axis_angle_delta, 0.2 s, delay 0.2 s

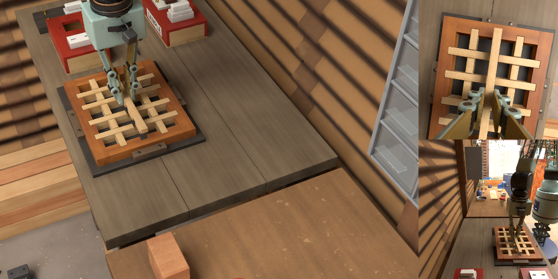R 524 576 71, 0 0 -100, -100 -2 0, 15. Camera 282 -473 955, 29 65 -70, 91 -41 -1

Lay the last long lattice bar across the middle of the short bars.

position: 0.0 0.0 -0.3; rotation: 0.18 -0.36 -0.91 0.5; gripper: 0.1
